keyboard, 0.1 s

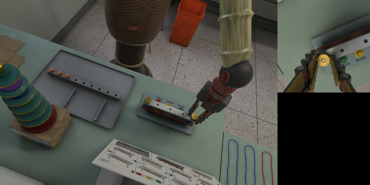R 313 634 307, 0 100 1, -77 -1 63, 27. Base. Camera 743, 11 84 53, 99 -13 0

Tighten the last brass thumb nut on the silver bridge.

> d1 e7 x13
